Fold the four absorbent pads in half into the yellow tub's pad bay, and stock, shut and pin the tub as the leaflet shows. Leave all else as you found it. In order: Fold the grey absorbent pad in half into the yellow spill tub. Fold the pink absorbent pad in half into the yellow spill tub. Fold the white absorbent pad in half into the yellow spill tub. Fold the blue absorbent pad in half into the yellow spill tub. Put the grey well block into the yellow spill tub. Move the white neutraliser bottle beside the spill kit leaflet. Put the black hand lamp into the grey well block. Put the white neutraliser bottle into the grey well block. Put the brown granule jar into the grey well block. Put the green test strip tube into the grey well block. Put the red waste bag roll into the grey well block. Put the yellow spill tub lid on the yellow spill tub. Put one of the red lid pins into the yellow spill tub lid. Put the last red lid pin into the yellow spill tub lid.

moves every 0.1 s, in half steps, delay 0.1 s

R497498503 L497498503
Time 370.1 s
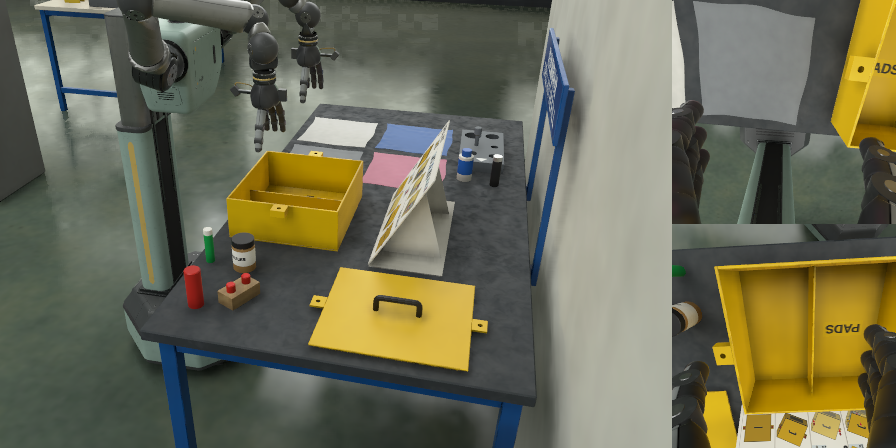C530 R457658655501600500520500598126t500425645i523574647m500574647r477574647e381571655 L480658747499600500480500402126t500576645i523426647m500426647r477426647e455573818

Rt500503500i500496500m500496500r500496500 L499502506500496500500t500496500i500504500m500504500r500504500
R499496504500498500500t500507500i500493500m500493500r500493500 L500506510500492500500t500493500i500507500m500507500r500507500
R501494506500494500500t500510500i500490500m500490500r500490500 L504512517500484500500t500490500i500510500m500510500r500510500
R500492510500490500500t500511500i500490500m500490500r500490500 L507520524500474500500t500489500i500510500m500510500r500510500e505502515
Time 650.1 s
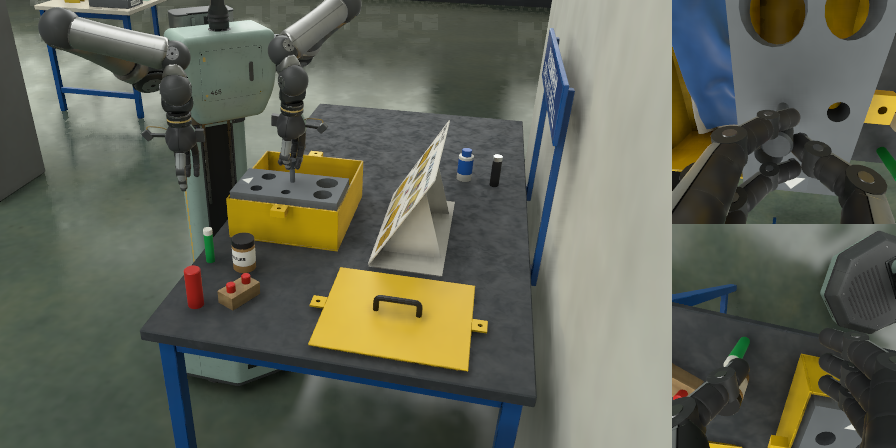C530 R406676625500600500493500600059t500460645i523538647m500538647r477537647e336587645 L470676651493599510476508403018t500513644i523503646m500478647r477509640e506584712

L500514500
L500518500
L500520500
L500520500
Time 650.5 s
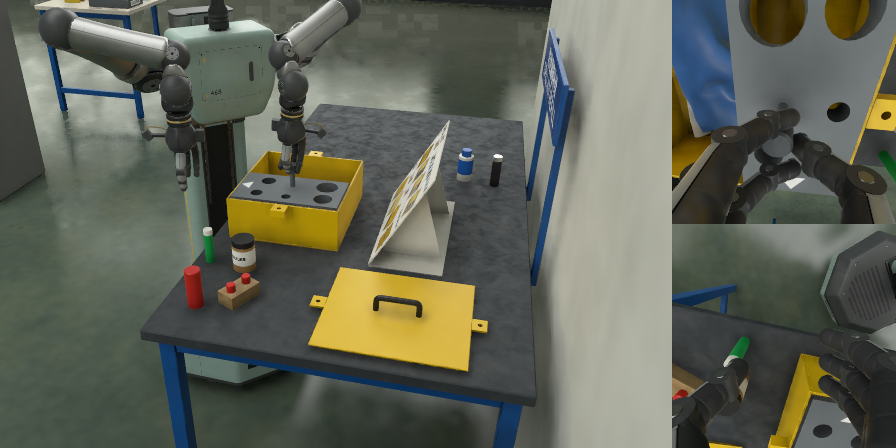C530 R406676625500600500493500600059t500460645i523538647m500538647r477537647e336587645 L471680650493599510476508403018t500513644i523504646m500478647r477509640e507586711

L500516500
L500512502
L501512504
L501514504
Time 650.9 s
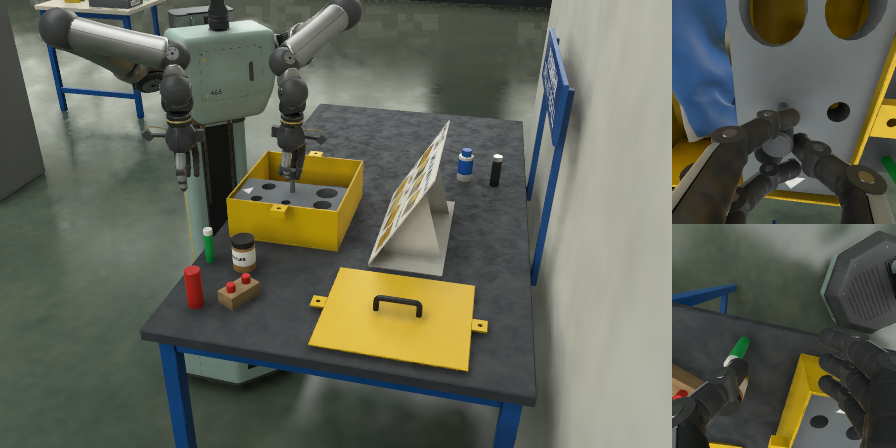C530 R406676625500600500493500600059t500460645i523538647m500538647r477537647e336587645 L470684650493599510476508403018t500513644i523503646m500478647r477509640e507588709

L502514502
L500514502
L500520502
L502526502
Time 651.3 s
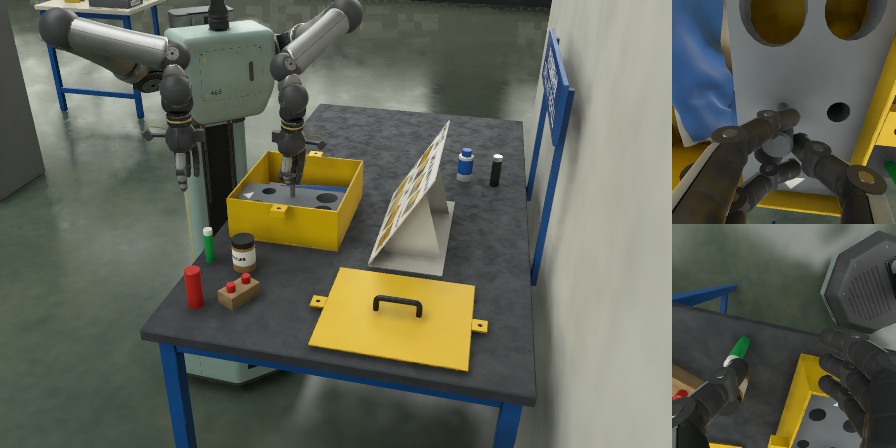C530 R406676625500600500493500600059t500460645i523538647m500538647r477537647e336587645 L470688650493599510476508403018t500513644i523504646m500478647r477509640e508590708

L502528502
L501530504
L501530504
L502528502
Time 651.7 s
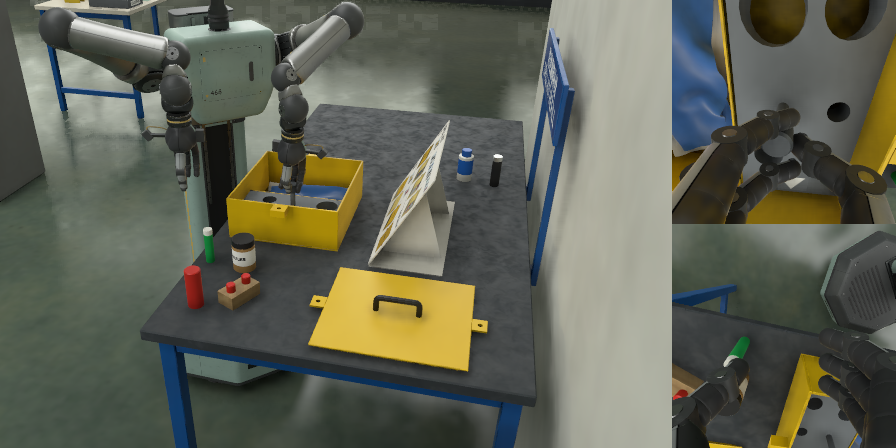C530 R406676625500600500493500600059t500460645i523538647m500538647r477537647e336587645 L470695650493599510476508403018t500513644i523503646m500478647r477509640e508594707

L500522502
L500516502
L502510502
L502508502
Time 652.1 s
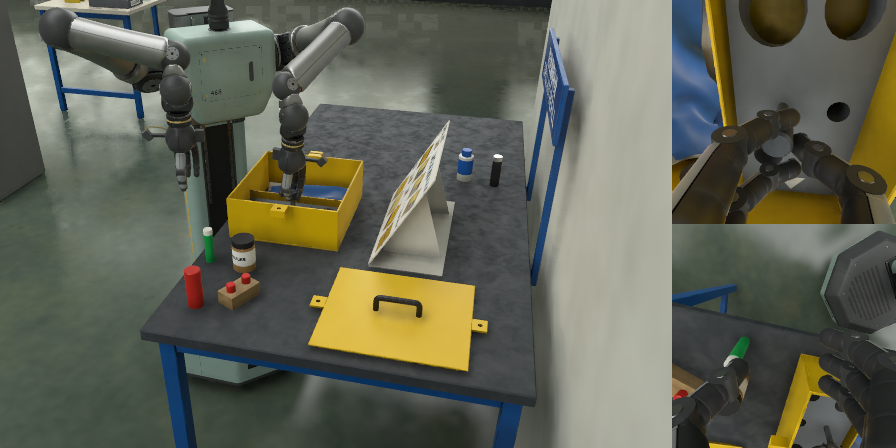C530 R406676625500600500493500600059t500460645i523538647m500538647r477537647e336587645 L470700650493599510476508403018t500513644i523503646m500478647r477509640e509597705

L501506504
hold
L500500502
hold
L500498502
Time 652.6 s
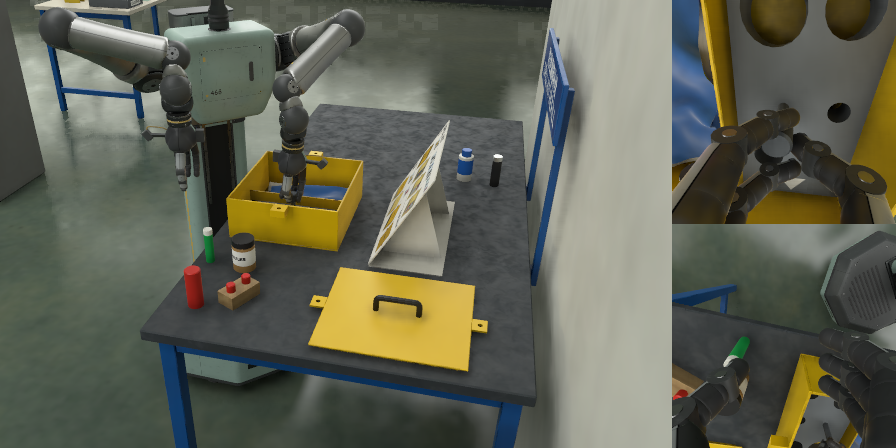C530 R406676625500600500493500600059t500460645i523538647m500538647r477537647e336587645 L470702650493599510476508403018t500513644i523503646m500477647r477509640e509598705

hold
Lt500485494i500497501m500524490
Lt500495498i500499500m500509497
Lt500501500m500501500
Lm500501500r500499500
Lt500501500i500499500m500501500r500498500
Lt500501499i500498500m500500499
Lt500503500i500495501m500498500r500496501
Lt500508500i500488501m500495499r500488503
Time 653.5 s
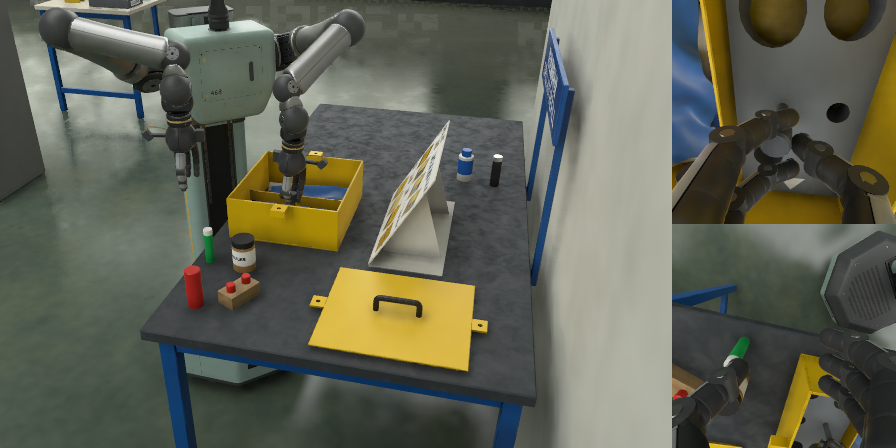C530 R406676625500600500493500600059t500460645i523538647m500538647r477537647e336587645 L470702650493599510476508403023t500515644i523502645m500474648r477508640e509598705

Lt500512501i500482501m500492499r500482505
Lt500514501i500468500m500490498r500477505
L501500504t500514501i500471499m500491499r500475504
Lt500513501i500470498m500491500r500476503
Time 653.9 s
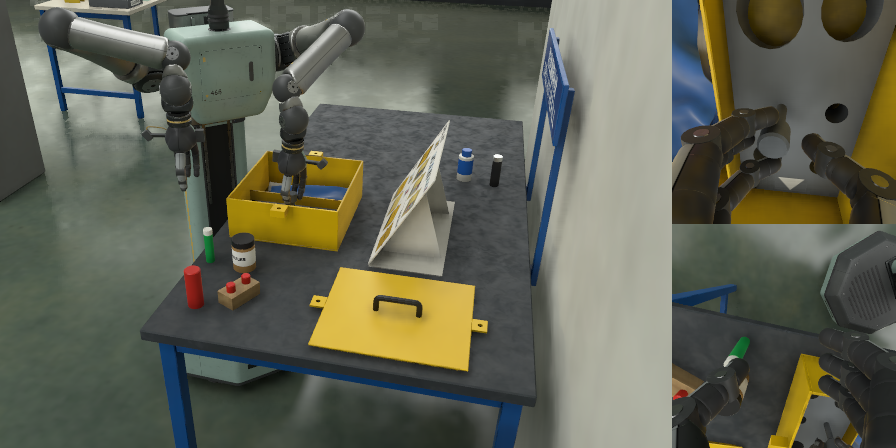C530 R406676625500600500493500600059t500460645i523538647m500538647r477537647e336587645 L470702650493599510476508403043t500526645i523481646m500466647r477488645e509598705

Lt500510500i500487500r500482501
Lt500505500i500497501m500497500
Li500503502
Lt500499500i500504501m500501500
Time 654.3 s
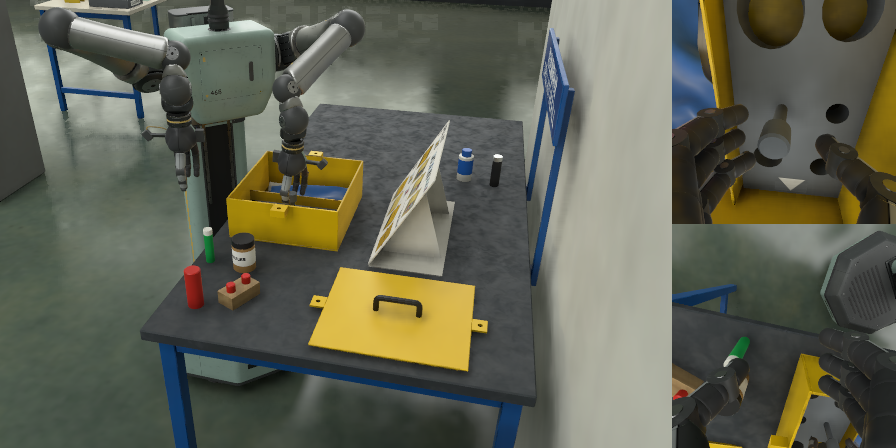C530 R406676625500600500493500600059t500460645i523538647m500538647r477537647e336587645 L470702650493599510476508403060t500537645i523463646m500459647r477468646e509599705

Lm500502500r500499500
Lm500503500
Lm500503500
Lm500504500
L500496502
L500492502m500504500
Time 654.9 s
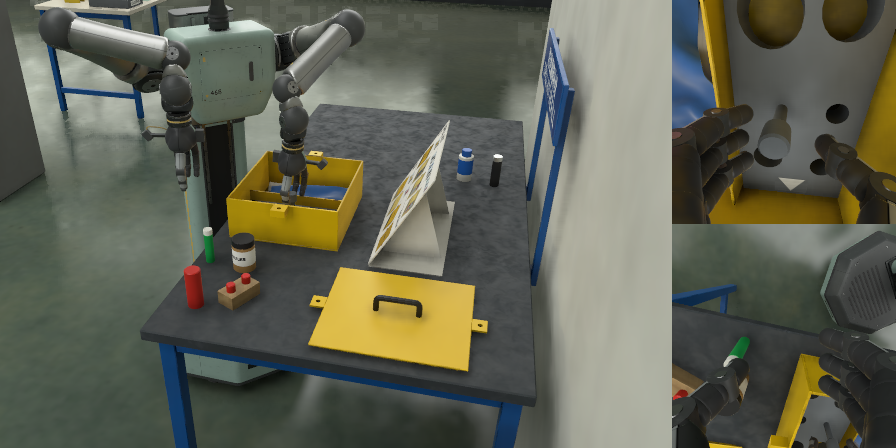C530 R406676625500600500493500600059t500460645i523538647m500538647r477537647e336587645 L470702650493599510476508403055t500536645i523466647m500463647r477466646e509599705

L502484502
L501472504
L501460504
L503450507e493468513
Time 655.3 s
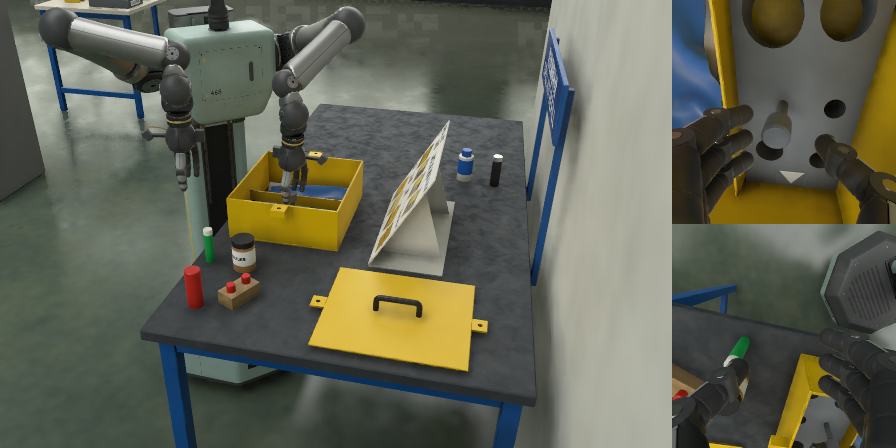C530 R406676625500600500493500600059t500460645i523538647m500538647r477537647e336587645 L470698650493599510476507403052t500536645i523466647m500466647r477466646e509597706

R501498504 L508438512
R504498509 L516428522500498500500
R509498514 L525424534500494500500
R517498524 L539440552498486498500
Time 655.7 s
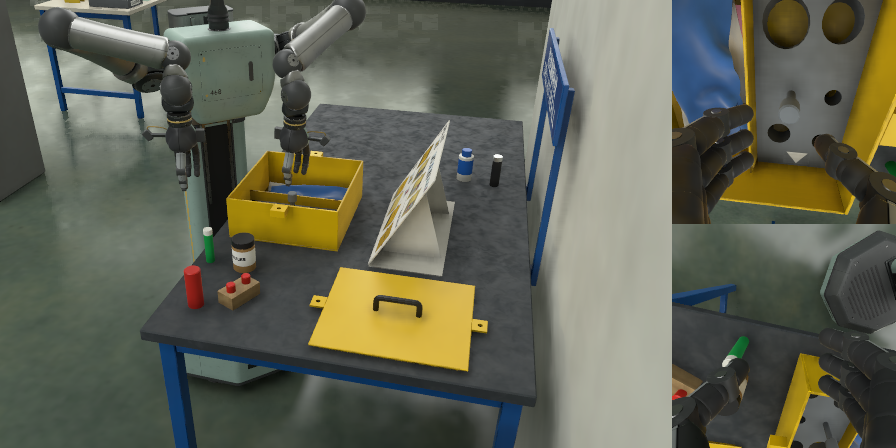C530 R406676626500600500493500600059t500460645i523538647m500538647r477537647e337587645 L473684653493599509477507403052t500536645i523466647m500466647r477466646e510589711

R523498534 L553462565498476498500
R526500539500498500500 L559484573497468495500
R528500539 L559494573497466495500
R528498539 L559498573497466495500e555502572
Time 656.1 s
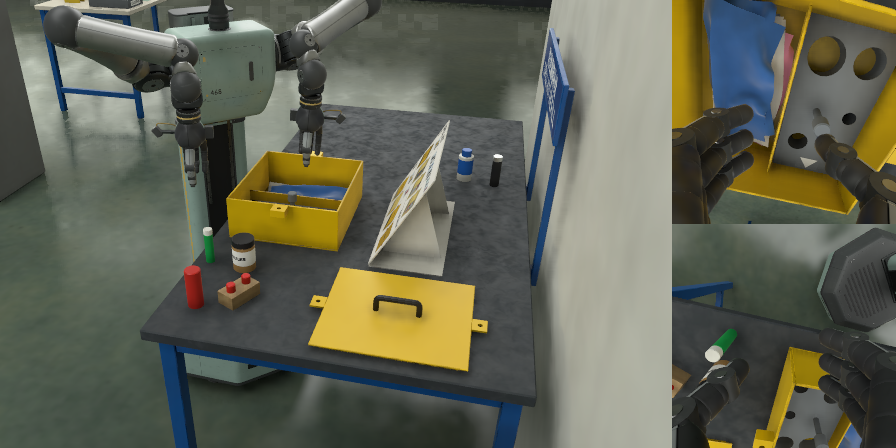C530 R411676633500600500492500600059t500460645i523538647m500538647r477537647e340586644 L484677666494600506496505400052t500536645i523466647m500466647r477466646e521584725

R526498539 L559500573497466495500e551504575
R526498539500498500500 L555500572497466495500e546508576
R526500539 L557500573497464495500e544512578
R525500536 L556500568497466495500e537514574
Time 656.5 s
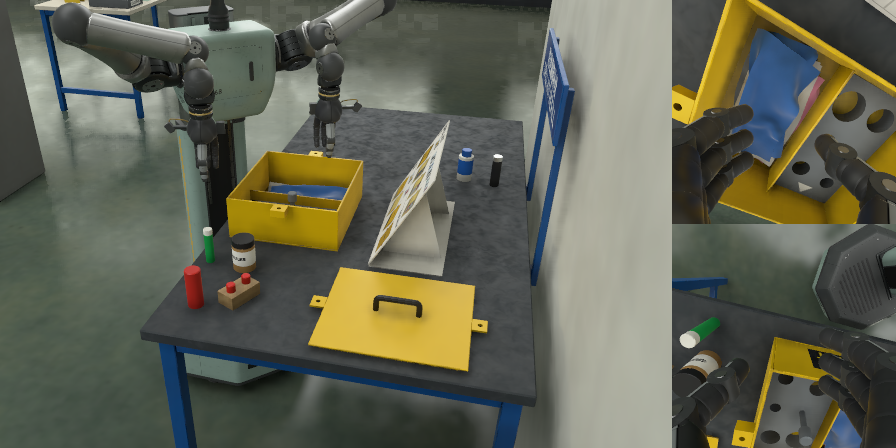C530 R417676641500600500491500600059t500460645i523538647m500538647r477537647e345585644 L497677682496600501522502403052t500536645i523466647m500466647r477466646e533585742

R523500534 L551500565497470495500
R517500526 L536500547499478496500
R509498516 L522500530500486498500
R503498507 L509498514500492498500
